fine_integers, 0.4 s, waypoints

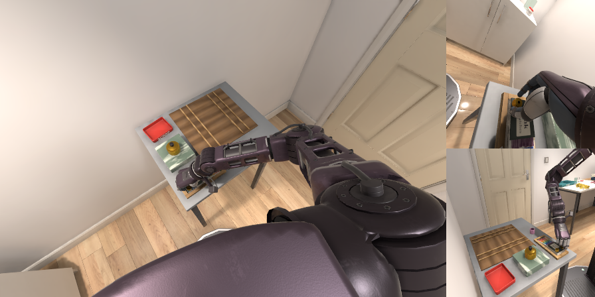R 360 13 824, 0 -1 -100, 19 98 -1, 13, tips 13 21 104, 13 58 105, 5 37 61, -8 33 53, -18 32 48. Base. Head -22 61. Camera 112 -27 1508, 46 -18 -87, -37 -93 0
36011,1330,82367,-3014,-31243,102,1344,1256,2135,10437,1302,5813,10503,495,3665,6110,-835,3306,5337,-1803,3240,4846,0,0,0,-3781,10564

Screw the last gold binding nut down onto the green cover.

36330,1220,82515,8229,-30271,65,780,1257,2514,10419,1303,5415,10504,507,3652,6252,-832,3386,5599,-1779,3283,4998,2,-29,1,-3776,10558
